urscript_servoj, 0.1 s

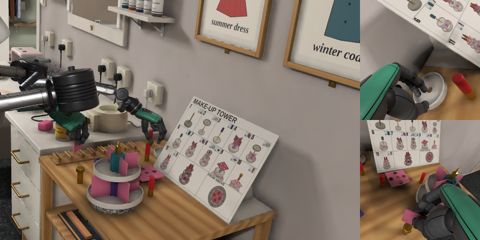R joints 118 16 -101 125 -118 99 -28, 426 38 896, 23 25 -94, 80 -60 3, 0, tips 15 39 124, 23 53 125, 6 52 126, -10 42 56, -22 42 51. L joints 89 36 -86 51 104 -31 -25, 764 232 796, 22 -11 -97, -86 45 -25, 13, tips 15 -32 124, 24 -61 125, 6 -61 125, -10 -41 66, -22 -39 60. Torso joints 169. Base. Camera 171 -1254 1432, 40 86 -32, 92 -38 11
servoj([2.0563, 0.2758, -1.7703, 2.1815, -2.0674, 1.7304, -0.4878]) # right
rq_move(255) # right
set_thumb([0.015, 0.039, 0.124]) # right
set_index([0.023, 0.053, 0.125]) # right
set_middle([0.006, 0.052, 0.126]) # right
set_ring([-0.010, 0.042, 0.056]) # right
set_little([-0.022, 0.042, 0.051]) # right
servoj([1.5568, 0.6338, -1.5029, 0.8935, 1.8111, -0.5354, -0.4413]) # left
rq_move(219) # left
set_thumb([0.015, -0.032, 0.124]) # left
set_index([0.024, -0.061, 0.125]) # left
set_middle([0.006, -0.061, 0.125]) # left
set_ring([-0.010, -0.041, 0.066]) # left
set_little([-0.022, -0.039, 0.060]) # left
set_torso([0.169])
set_base([0.000, 0.000, 0.0000])

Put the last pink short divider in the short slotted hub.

servoj([2.1621, 0.3040, -1.8129, 2.1821, -1.9343, 1.7462, -0.3733]) # right
set_thumb([0.017, 0.053, 0.119]) # right
set_index([0.022, 0.046, 0.123]) # right
set_middle([0.006, 0.044, 0.121]) # right
set_ring([-0.011, 0.043, 0.056]) # right
servoj([1.5587, 0.6360, -1.5046, 0.8974, 1.8089, -0.5349, -0.4376]) # left
rq_move(218) # left
set_little([-0.021, -0.039, 0.059]) # left
set_base([0.000, 0.000, 0.0004])
